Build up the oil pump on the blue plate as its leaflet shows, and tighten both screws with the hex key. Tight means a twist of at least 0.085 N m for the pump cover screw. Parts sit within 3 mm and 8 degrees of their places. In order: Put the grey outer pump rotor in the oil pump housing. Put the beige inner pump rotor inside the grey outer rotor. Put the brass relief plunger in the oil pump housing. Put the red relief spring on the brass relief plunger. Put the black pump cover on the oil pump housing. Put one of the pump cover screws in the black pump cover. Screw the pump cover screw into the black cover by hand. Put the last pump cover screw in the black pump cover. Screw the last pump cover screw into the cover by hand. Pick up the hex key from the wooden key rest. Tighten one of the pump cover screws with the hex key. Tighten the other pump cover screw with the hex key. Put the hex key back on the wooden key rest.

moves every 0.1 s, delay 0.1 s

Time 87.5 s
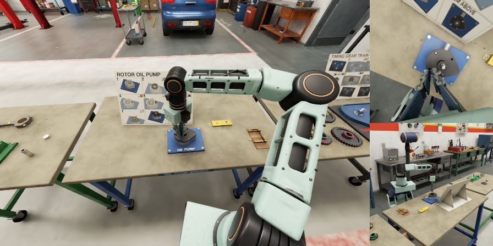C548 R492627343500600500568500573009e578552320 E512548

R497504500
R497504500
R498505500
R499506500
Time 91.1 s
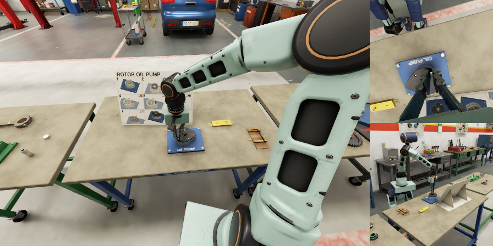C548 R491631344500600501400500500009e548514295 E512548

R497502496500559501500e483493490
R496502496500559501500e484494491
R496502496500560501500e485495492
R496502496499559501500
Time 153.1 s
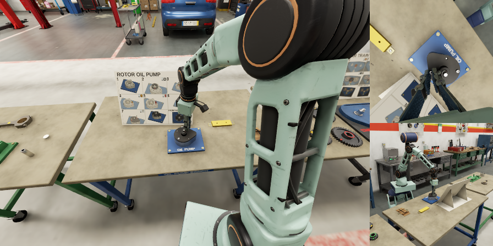C548 R503631360500600501444500417008e528511291 E512548

R500501499499558499500
R500501499499557500500
R500501499500557500500
R500501499500557500500
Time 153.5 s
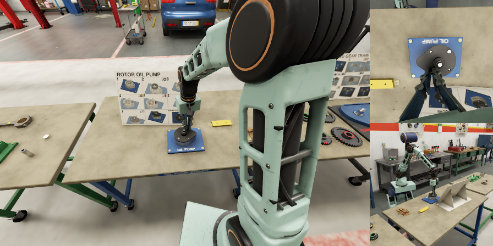C548 R503631360500600500403500477008e525511290 E512548

R500501499499558500500
R500501499499557500500e486501497
R500501499499556500500
R500501499499556499500
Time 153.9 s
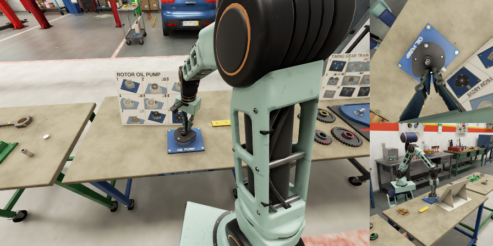C548 R504631360500600500419500559008e520512289 E512548

R500501499499556499500
R500501499500557500500
R499501499500556500500
R499501499499556499500
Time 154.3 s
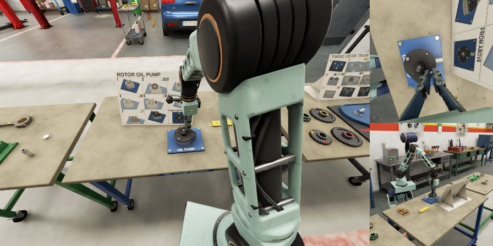C548 R504631360500600500500500600008e514512287 E512548

R499502500499556499500
R500502500499557500500
R500502500499556500500
R500502500499556499500e482506496
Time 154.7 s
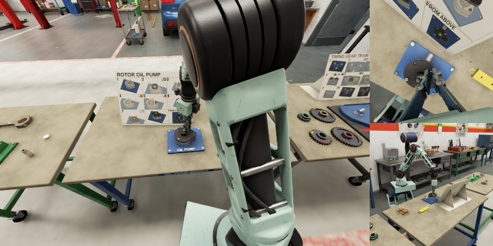C548 R504631360500600500568500573008e510513286 E512548

R500502500499553499500e474509495
R500502500500533499500
R500502500500512499500
hold
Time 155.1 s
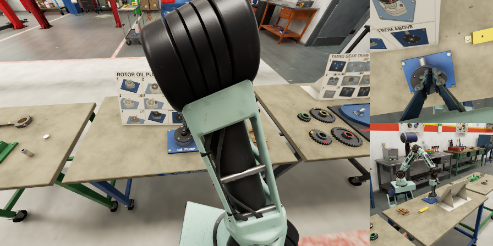C548 R504631360499600500599501512008e503516284 E512548

hold
R500500500500500500500
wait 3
R500500500500499500510
R500500500500500500506
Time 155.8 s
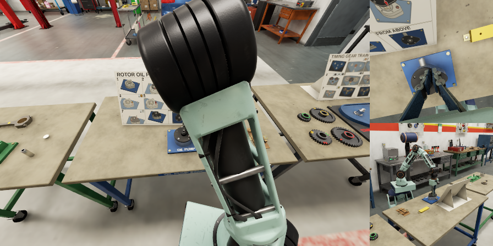C548 R504631360500600500599500510008e502516284 E512548

R500500500500500500500
hold
R500500500500491500500
R501500501500469500500
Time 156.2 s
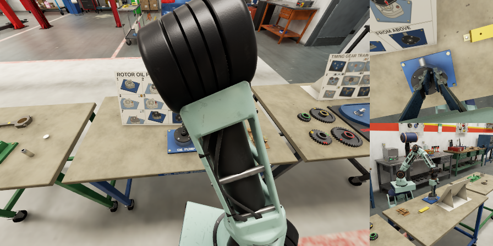C548 R504631360500600500599500510014e502516284 E512548

R501500501500451500500
R501500501500445501500
R500500500501443501500
R500500500501444501500
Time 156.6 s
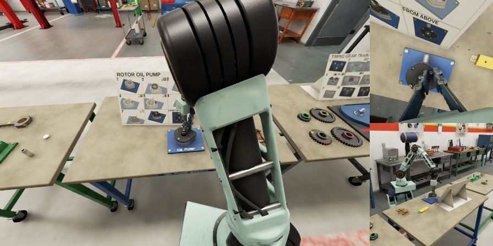C548 R504631361500600499575500566014e507514286 E512548

R499499500501443500500
R500499500501443500500
R500500500500444500500
R500500500500443501500
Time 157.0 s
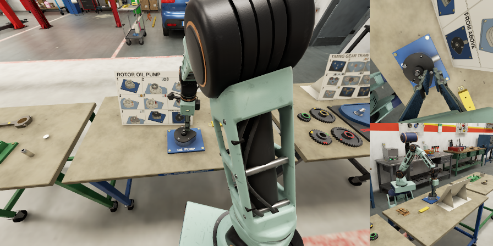C548 R504631361500600500500500600014e513513287 E512548

R500500500500443501500
R500500500500444500500
R500500500500444500500
R500500500500444500500
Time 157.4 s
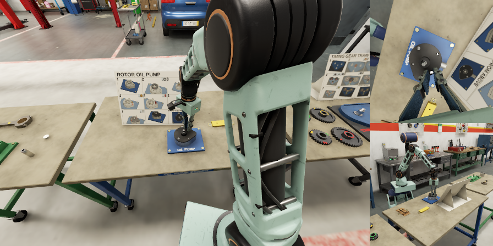C548 R504631360500600500424500565014e518512288 E512548

R500500500500444501500
R500500500500443501500
R500500500501444500500
R500500500501444500500
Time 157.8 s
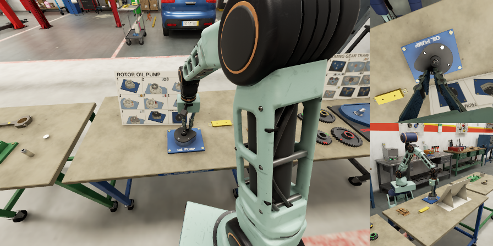C548 R504631360500600500403500476014e524511290 E512548

R500500500500443500500
R500501500500444500500
R500501500500444500500
R500500499500444500500
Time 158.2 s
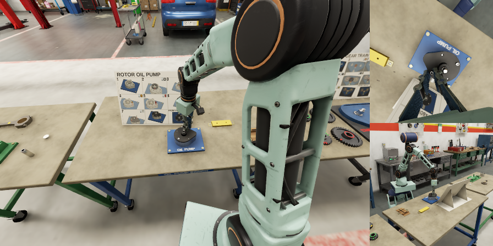C548 R504631360500600500445500417014e528511291 E512548

R500500500500444500500
R500500500500443500500
R500500500500444500500
R500500500500444500500
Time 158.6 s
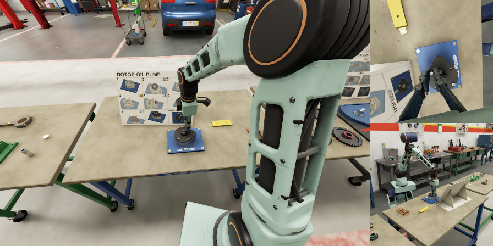C548 R504631360500600500536500407014e534512293 E512548

R500501500500444500500e508501503
R500501500500444500500
R500500499500444500500
R500500499500444500500
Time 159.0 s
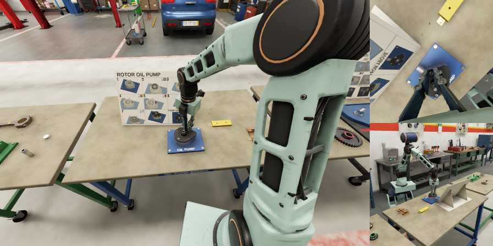C548 R503632360500600500594500465014e538513295 E512548

R500500499500451500500
R499500500500474500500
hold
R500500500
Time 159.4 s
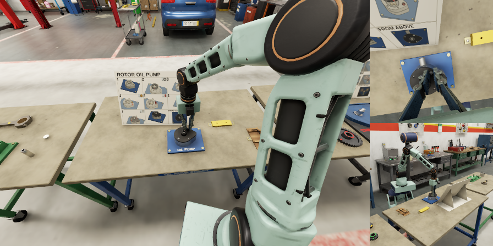C548 R503632360500600500598500519014e541513296 E512548

hold
hold
hold
R500501500
hold
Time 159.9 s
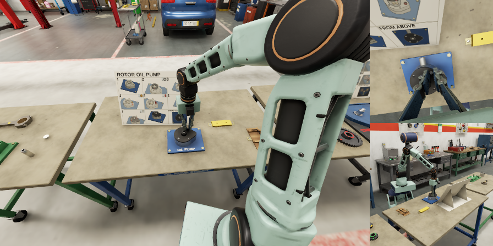C548 R503632360500600500598500519014e541513296 E512548

hold
hold
R500500500500500500486
hold
hold
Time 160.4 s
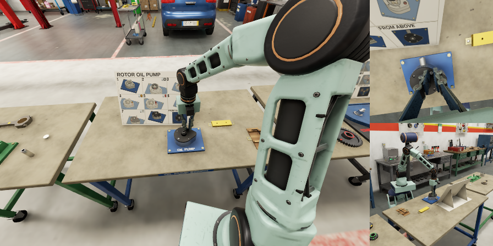C548 R503632360500600500598500519010e541514296 E512548

hold
hold
hold
R500500500500509500500
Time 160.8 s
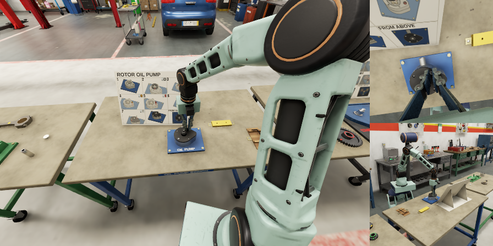C548 R503632360500600500598500519008e541514296 E512548

R500499500500531500500
R500499500500550500500
R500499500500558500500
R500498500500559500500
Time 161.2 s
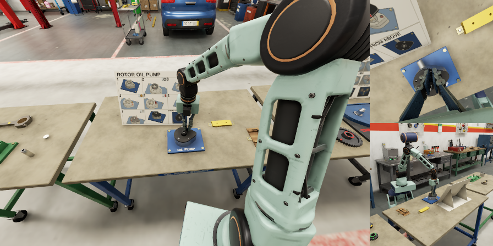C548 R503632360500600500598500478008e538513295 E512548

R500498500500558500500
R501498500500559500500
R501498500500559500500
R501498500500559500500
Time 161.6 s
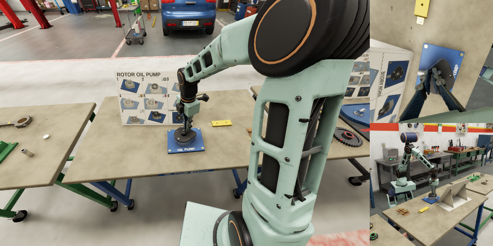C548 R503632360500600500535500406008e532512292 E512548

R501498500500559500500
R501498500499558500500
R501498499499558500500e486500496
R501498499499559499500
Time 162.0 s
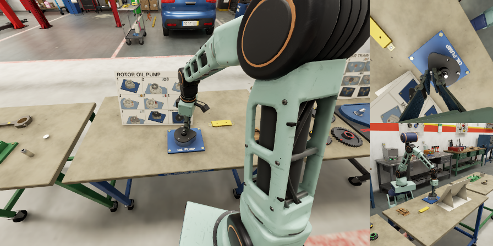C548 R503632360499600500450500414008e527512291 E512548

R501498499500559499500
R501498499500558499500
R501498499499558500500
R500498499499558500500
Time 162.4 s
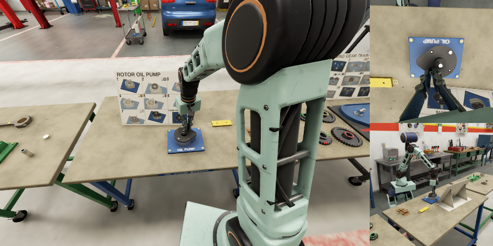C548 R504632360500600500401500483008e523512289 E512548

R500498499499559500500
R500498499500559499500
R500498499500559499500
R500498499499559500500
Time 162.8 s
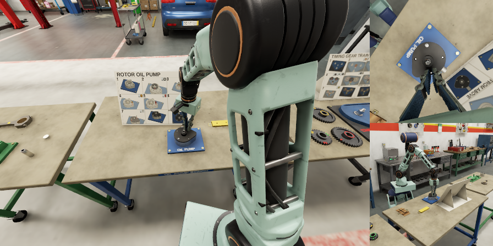C548 R504632360500600500425500566008e518512288 E512548

R500498499499558500500e486502496
R500499499500559500500
R500499499500558499500
R500499500499558499500
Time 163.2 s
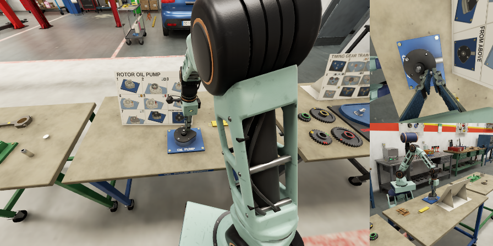C548 R504632360500600500492500600008e514513287 E512548

R500499500499558499500
R500499500500558499500
R500499500500559499500
R500499500499554500500
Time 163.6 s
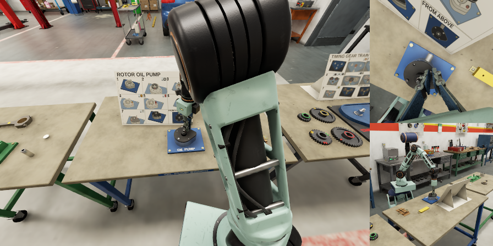C548 R504632360500600500572500570008e508514286 E512548

R500499500499544500500e482506497
R500500500500535499500e475509495
R501501500499531499500e464517494
R500500500499524499500e462521494
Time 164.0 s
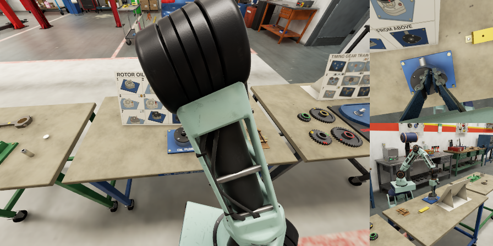C548 R504632360499600500600501509008e500517284 E512548

R500500500500511499500
hold
hold
R500500500500500500510
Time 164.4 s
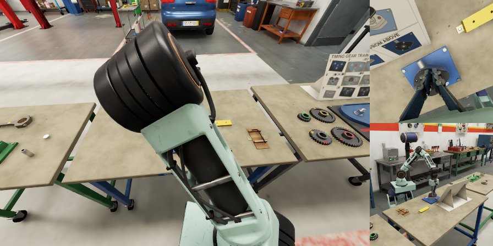C548 R504631361499600500599501487008e490522283 E512548

R500500500500500500506
hold
hold
hold
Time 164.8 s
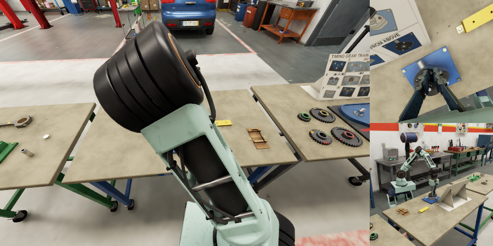C548 R504631361500600500599500487014e491522283 E512548

hold
R501495500
R502490500e495501496
R510485501500499500500e492503496
R520483502500495500500e493504498
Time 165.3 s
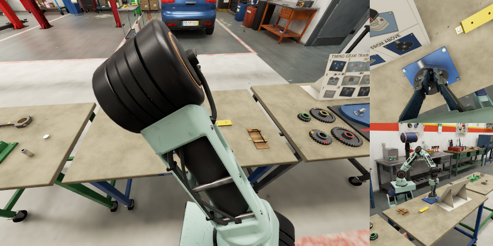C548 R504629361499600500599501487014e490522282 E512548

R534487504502482500500e506497502
R543495505505468501508e523487505
R546499506506459502500
R545500505507454502500
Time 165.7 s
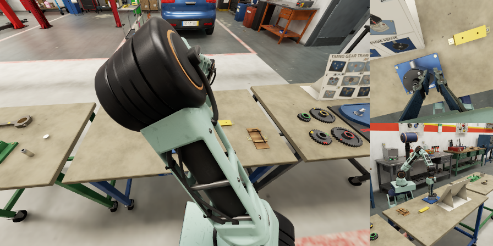C548 R518624362499600503599501513015e493520282 E512548

R542501505507453503500
R542502505506453504500
R543502505505452505500
R543502505505452506500
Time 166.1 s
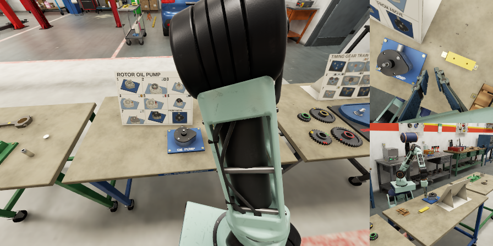C548 R537625364490599508568501573022e512513287 E512548

R542503505504453506500
R543504504502452506500
R543504504501453507500
R544504504500453507500
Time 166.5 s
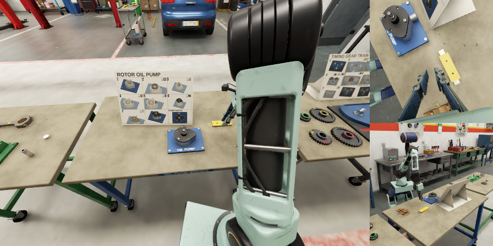C548 R555626366478598500502501600022e528517300 E512548

R544505503499453506500e531530535
R543506503498454505500
R543507502497453504500
R545507502496452504500
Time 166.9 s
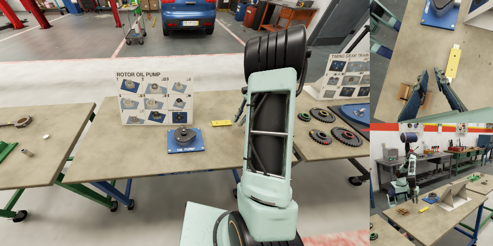C548 R574628367476595480437500578022e543529315 E512548

R544508502495453503500
R543510501495455502500
R539511500496462500500
R534512499497471500500
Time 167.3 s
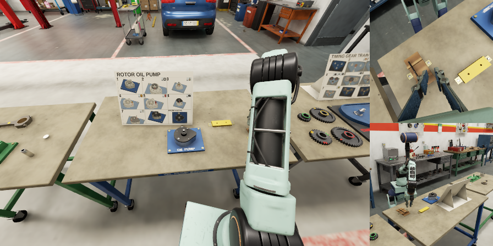C548 R595632367495591459401499511022e554545325 E512548

R522510498498484499500
R512509498
R504505499
R501502499
